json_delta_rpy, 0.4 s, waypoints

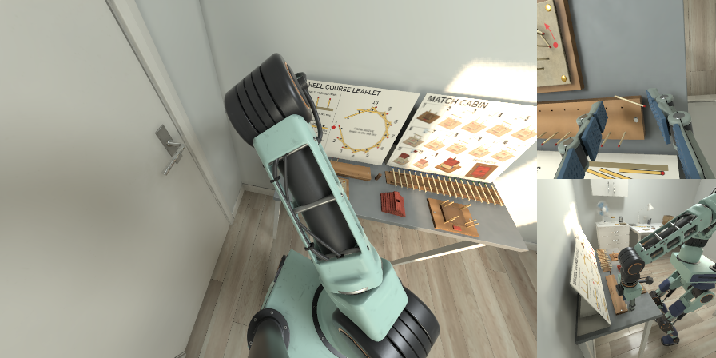R 464 282 64, -2 -23 -97, -39 90 -20, 54. Camera -19 168 650, 48 26 -84, 47 -88 0

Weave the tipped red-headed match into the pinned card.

{"arm": {"position": {"x": -1.0, "y": -3.4, "z": -13.5}, "rotation": {"roll": 11.7, "pitch": -2.1, "yaw": -27.3}}}
